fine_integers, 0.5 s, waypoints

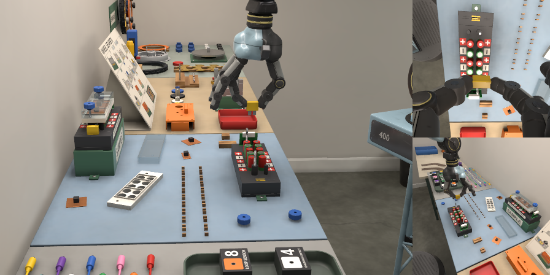R 467 -202 207, 4 -3 -100, 94 -35 5, 22, tips 0 -23 175, 30 95 176, 0 22 177, -30 95 176. Camera 1043 862 558, -37 -86 -35, -92 39 0
46684,-20217,20697,25425,17685,266,2168,0,-2315,17472,3034,9485,17567,0,2183,17719,-3034,9480,17640

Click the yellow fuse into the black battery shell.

48658,-12101,12607,25464,17729,416,721,0,605,16053,3034,9495,17559,0,-2325,15235,-3034,9520,17632
